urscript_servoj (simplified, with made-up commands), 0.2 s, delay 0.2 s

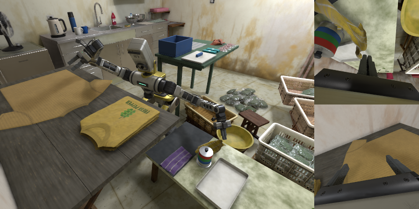R joints 130 33 -77 86 60 -106 -120, 515 -226 640, 81 -35 -46, -39 -92 1, 110. L joints -48 26 84 103 59 -76 -10, 78 696 144, 37 44 -82, -72 70 5, 3. Torso joints 6. Base. Camera 1019 773 1003, -68 -47 -56, -56 83 -2
right: servoj([2.2748, 0.5726, -1.3523, 1.5093, 1.0486, -1.8555, -2.0863])
right: rq_move(0)
left: servoj([-0.8462, 0.4552, 1.4721, 1.8034, 1.0230, -1.3213, -0.1721])
left: rq_move(249)
set_torso([0.006])
set_base([0.000, 0.000, 0.0000])

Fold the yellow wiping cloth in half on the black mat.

left: servoj([-0.8466, 0.4516, 1.4698, 1.8095, 1.0173, -1.3197, -0.1680])
left: rq_move(241)
set_base([0.000, 0.000, -0.0007])
